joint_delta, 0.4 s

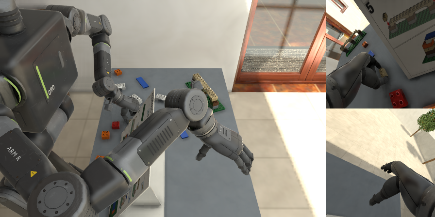R joints 86 37 -80 95 -124 78 -121, 567 -146 1095, 0 0 -100, 100 0 0, 96, tips 15 -12 123, 21 106 124, 4 106 125, -13 107 122, -28 104 102. L joints 0 63 -69 130 -19 -72 101, 209 258 777, -1 0 -100, -97 -26 1, 14, tips 18 -26 124, 15 -66 125, 7 -43 68, -9 -40 61, -20 -38 54. Torso joints 382. Base. Camera 478 -599 1688, -11 72 -69, 99 15 0

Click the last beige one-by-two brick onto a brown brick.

Rt500500500 L505529514550525478487486t503472490i505526489m500500501r500500500l501500500 B500500500
